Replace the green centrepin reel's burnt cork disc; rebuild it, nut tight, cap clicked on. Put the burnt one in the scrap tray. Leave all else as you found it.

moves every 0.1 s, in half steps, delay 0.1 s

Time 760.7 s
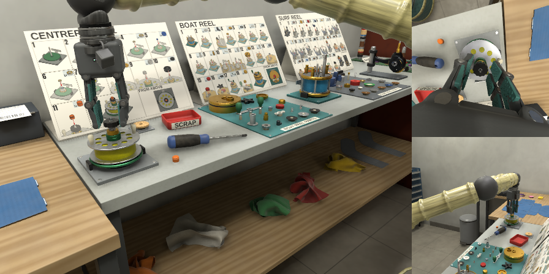C524 R449553404500600500400500498039e546488475

R499500502500604500500
R500498500500604500500
R500498500500604500500
R501500498500604500500
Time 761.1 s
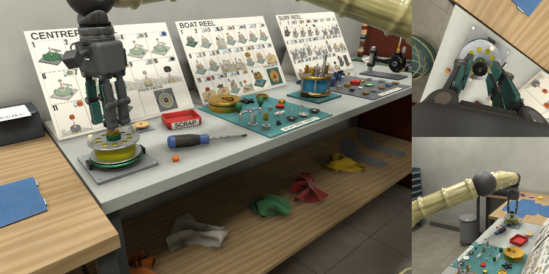C524 R449553404500600500428500570039e547484473

R501500498502604501500
R501498498500604500500
R500498500500604500500
R499498502500602500500
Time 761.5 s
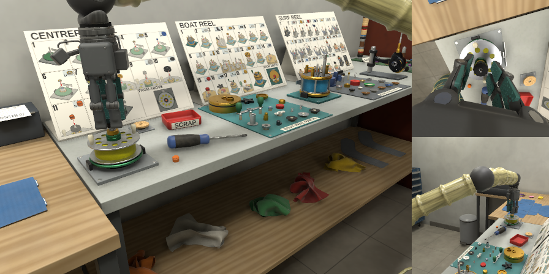C524 R449553404500600500500500600039e548478470

R500500500500600500500e504482488
R501498498500596500500
R502500501500592500500
R500498500500596500500
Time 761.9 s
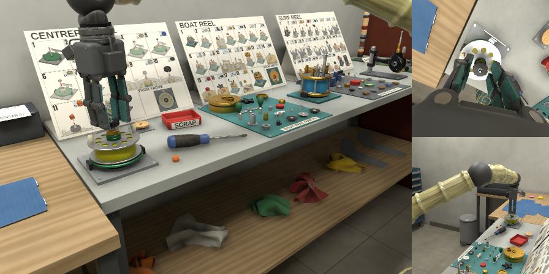C524 R449553404500600500569500573039e549474467

R500498500500602500500
R501500498501604498500
R501500498501594498500
R500498500502554501500
